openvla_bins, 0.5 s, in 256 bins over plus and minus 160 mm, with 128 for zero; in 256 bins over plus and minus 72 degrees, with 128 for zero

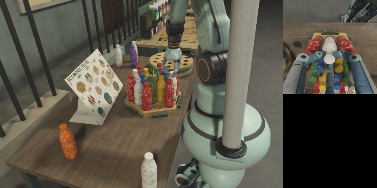R 170 -114 1145, 4 84 54, -76 38 -53, 24, tips 0 -20 146, 16 10 145, -18 10 145. Base. Camera 724, -4 -84 -54

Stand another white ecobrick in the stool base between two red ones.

129 139 135 128 127 127 16 128 128 128 128 128 128 128 128 128 128 128 128
